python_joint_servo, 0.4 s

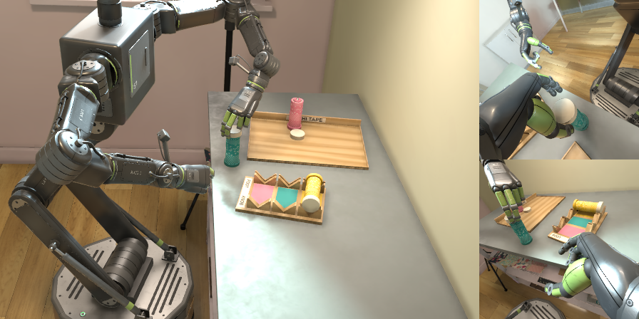R joints 95 78 -137 132 45 -3 74, 303 -141 96, -22 68 -70, 95 32 1, 43, tips 15 7 125, 15 86 125, 6 44 74, -10 40 66, -22 39 60. L joints 95 43 -110 105 130 -56 -61, 362 91 134, -15 1 -99, 31 95 -3, 68, tips 15 -6 125, 24 -88 126, 6 -89 125, -10 -40 66, -21 -39 60. Torso joints 411. Base. Camera 646 -1458 1081, -14 82 -56, 98 20 5
right.servo_j([1.653, 1.354, -2.397, 2.303, 0.778, -0.044, 1.296])
right.gripper.move(0.043)
right.move_thumb(0.015, 0.007, 0.125)
right.move_index(0.015, 0.086, 0.125)
right.move_middle(0.006, 0.044, 0.074)
right.move_ring(-0.010, 0.040, 0.066)
right.move_little(-0.022, 0.039, 0.060)
left.servo_j([1.665, 0.750, -1.915, 1.837, 2.261, -0.982, -1.069])
left.gripper.move(0.068)
left.move_thumb(0.015, -0.006, 0.125)
left.move_index(0.024, -0.088, 0.126)
left.move_middle(0.006, -0.089, 0.125)
left.move_ring(-0.010, -0.040, 0.066)
left.move_little(-0.021, -0.039, 0.060)
torso.move(0.411)
base.move(0.000, 0.000, 0.000)

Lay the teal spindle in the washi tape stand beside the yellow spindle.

right.servo_j([1.653, 1.351, -2.398, 2.304, 0.777, -0.046, 1.298])
right.move_thumb(0.015, 0.006, 0.125)
right.move_middle(0.006, 0.044, 0.075)
left.servo_j([1.551, 0.667, -1.893, 1.609, 2.431, -1.145, -1.042])
left.gripper.move(0.067)
left.move_thumb(0.016, -0.005, 0.125)
left.move_index(0.024, -0.089, 0.126)
